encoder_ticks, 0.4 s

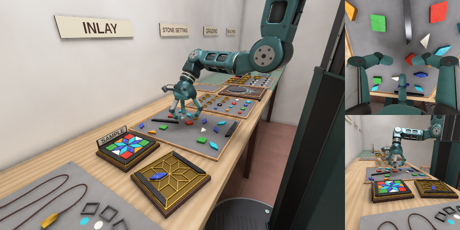R joints 33 -3 95 40 -88 96, 361 -95 47, 1 1 -100, -62 -78 -1, 45, tips 0 -31 136, 27 15 136, -27 16 137. Torso joints 811. Base. Camera 226 534 352, 27 -87 -41, -96 -27 -5
2421,2015,3129,2507,1048,3138,45,0,-31,136,27,15,136,-27,16,137,811,0,0,2048

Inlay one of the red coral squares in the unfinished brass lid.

2478,2024,3068,2501,1056,3068,46,0,-31,136,27,15,136,-27,16,136,811,0,0,2048
